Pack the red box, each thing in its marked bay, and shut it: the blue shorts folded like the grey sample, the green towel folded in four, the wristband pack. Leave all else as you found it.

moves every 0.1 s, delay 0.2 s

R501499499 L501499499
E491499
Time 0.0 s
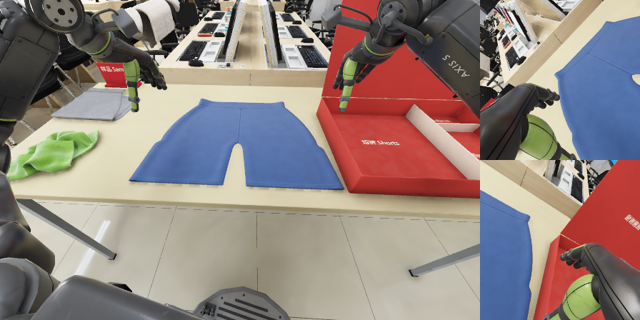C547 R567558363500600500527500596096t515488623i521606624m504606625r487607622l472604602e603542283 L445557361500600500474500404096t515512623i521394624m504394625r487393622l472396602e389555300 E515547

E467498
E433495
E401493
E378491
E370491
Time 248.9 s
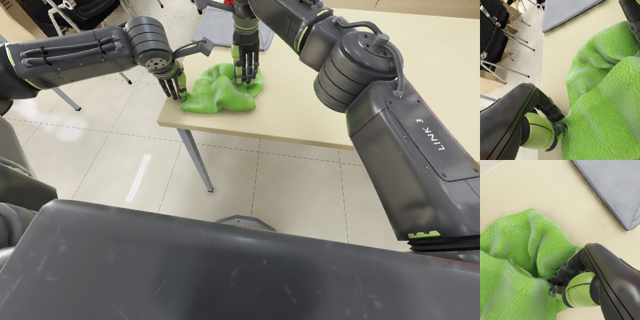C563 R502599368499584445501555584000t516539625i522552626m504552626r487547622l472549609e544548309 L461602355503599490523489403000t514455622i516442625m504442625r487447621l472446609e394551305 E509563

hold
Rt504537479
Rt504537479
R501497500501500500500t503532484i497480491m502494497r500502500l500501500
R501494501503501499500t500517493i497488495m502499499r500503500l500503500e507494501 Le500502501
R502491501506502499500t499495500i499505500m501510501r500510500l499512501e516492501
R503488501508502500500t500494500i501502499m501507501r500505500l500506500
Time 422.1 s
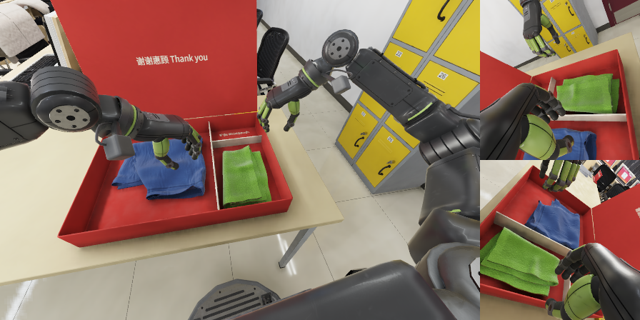C549 R529584356500600500400500506039t515520624i521574625m504574625r488575622l473577609e604562310 L470581321502600503423504436033t516477624i521428625m504427625r488428621l473425609e384536265 E484549

R519492500500507501500i500501500m500501500r500501500l499501500 L527509516500509501500t499503501i500498500m500501500
R520492499500507501500 L528510517500509501500m500499500
R521492499500508500500t500499500m500501500r500501500l500501500 L529510518500509500500
R521491498501508500500l500501500 L529511519500509500500t500504500
R521491498501507501500i500501500r500501500l500501500 L529512519500508500500
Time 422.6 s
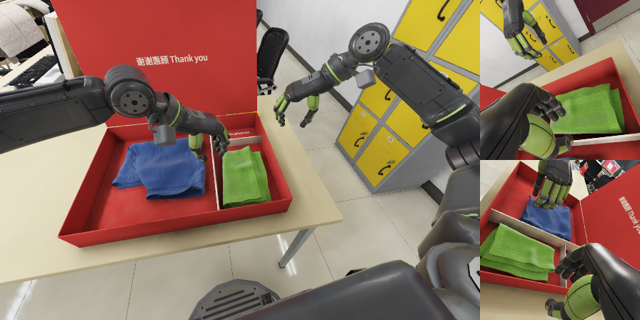C549 R540580356498600500402498518041t515519624i521575625m504575625r488575622l472577609e611560304 L485587331501600501412502452031t515475624i521429625m504429625r488428621l473426609e396539279 E484549

R521492497500507501500 L528512518500508500500e531510520
R521493497500508501500t500499500m500501500r500501500l500501500 L527513517501509500500
R521494497500508501500 L524514516501509501500
R521494497500508501500i500501500r500501500l500501500 L520515514500508501500
R521496496500507501500 L516515512500508500500
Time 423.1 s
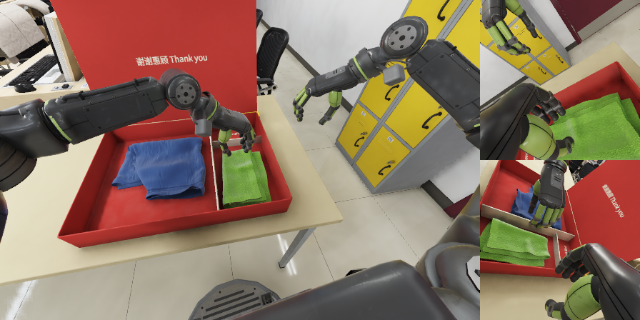C549 R552577355496600501405496532043t514518624i521576625m504576625r487577622l473579609e618557295 L501594341501600501406501467034t515478624i521428625m504429625r488428621l473426609e413546291 E484549

R520497496501508501500 L513516509500508500500
R519497496501509501500 L509518507500505500500
R520498495501510501500 L507520505501503501500
R520499495501511501500 L505523504
R518499494501511501500 L505524503500501501500
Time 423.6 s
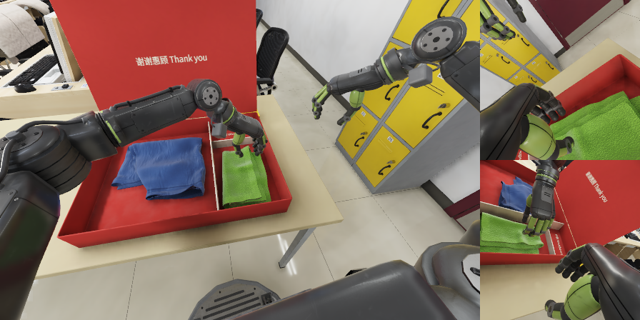C549 R563576354494600503412494547044t514518624i521577625m504577625r487577622l473579609e624554285 L508603347500600500402500479034t515478624i521428625m504428625r488428621l473426609e426554297 E484549

R516499495500510501500 L503523502e511510502
R513499495500509501500 L502520501500501500500
R509499496501506501500 L500514501
R506498497501504500500 L499509499
R503498498500502500500 L499504499
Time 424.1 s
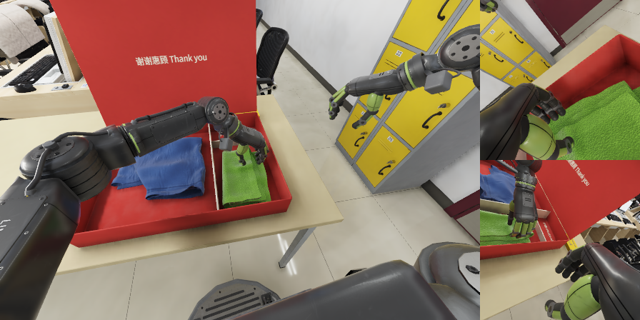C549 R572576352493600504421492561044t514518624i521577625m504577625r487577622l473579609e628550273 L510615349498600500402498482034t515478624i521428625m504428625r488428621l473426609e431561297 E484549

hold
hold
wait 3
L499498499
R499499499 L498498499
hold
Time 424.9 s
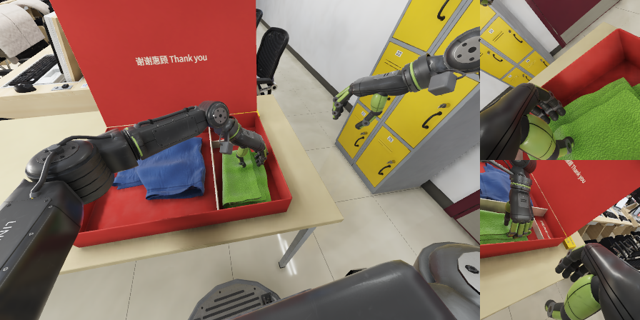C549 R574575352493600505424491564044t514518624i521577625m504577625r487577622l473579609e629549271 L510617350498600500402498482034t515478624i521428625m504428625r488428621l473426609e431563297 E484549

hold
hold
L499502498
L499505498501501499500
L499507499
L499506499500500499500
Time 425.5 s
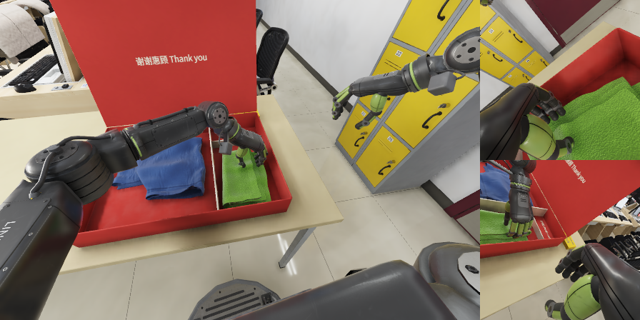C549 R574575352493600505424491564044t514518624i521577625m504577625r487577622l473579609e629549271 L510618349499600500402499482034t515478624i521428625m504428625r488428621l473426609e431563297 E484549

L499506498500500499500
L499506498501500498500
hold
L499500499
hold
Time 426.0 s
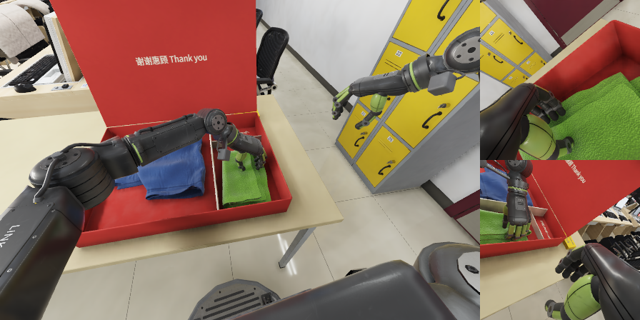C549 R574575352493600505424491564044t514518624i521577625m504577625r487577622l473579609e629549271 L510622349501600501402501483034t515478624i521428625m504428625r488428621l473426609e430566297 E484549

hold
hold
hold
hold
L499500499
Lt501500501
hold
L500500499
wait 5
Lt500500499
hold
hold
hold
L499499499499500501500r500505500l500505500
L500500499499500502500t501495500i500502500m500501500
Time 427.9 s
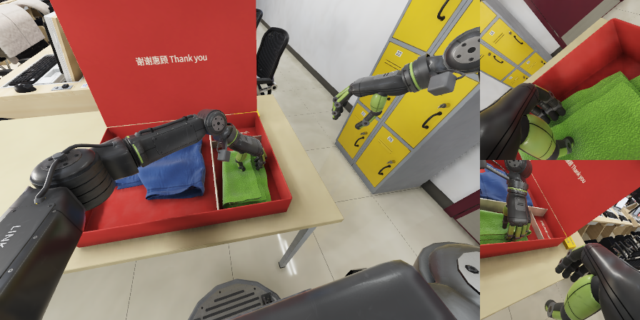C549 R574575352493600505424491564044t514518624i521577625m504577625r487577622l473579609e629549271 L510622349501600501402501483034t515478624i521428625m504429625r488428621l473426609e430567297 E484549

L500500499500500503500t501491499i500504500m500502500
L500500498500500503500
L500500498499500502500i500503500m500502500r500502500l500502500
L500500499499500502500t500497500m500502500r500502500l500503500
L500499499499500503500t500500501r500501500l499501500
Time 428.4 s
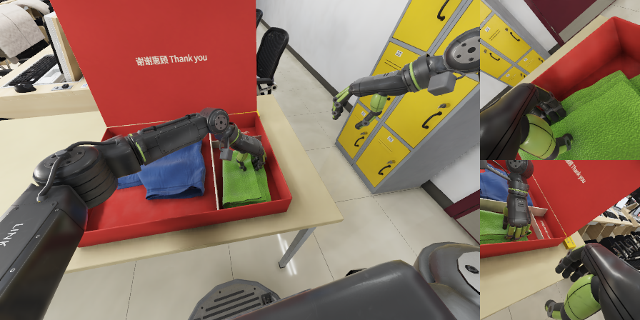C549 R574575352493600505424491564044t514518624i521577625m504577625r487577622l473579609e629549271 L510623350498600500402498482028t515473624i521431625m504430625r488433621l473430609e432565297 E484549

L499500499499500503500t500503501i500499500m500499500
L497500498500500503500t500496500i500503500m500501500r500503500l500503500
L496500498500500502500t501490497i500507498m500504499
L495500498500500502500t502481493i500512497m500507498
L496500499499500503500t503472488i499516495m500509497r500502500l500502500
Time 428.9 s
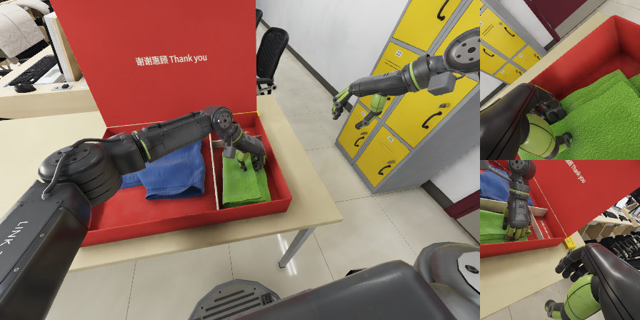C549 R574576352493600505424491564044t514518624i521577625m504577625r487577622l473579609e629549271 L510623349493600498402492482025t515471624i521432625m504431625r488434621l472432609e434564298 E484549

L497500499499500503500t503475488i499515495m500509497
L498499498500500503500t502481491i499512496r500502500l500502500
L498499498500500503500t503481491i500513496m500506499r500503500l500502500
L498499499i500514495r500503500l500503500
L498500499500500501500t502483492i500513495m500507498r500504500l500503500
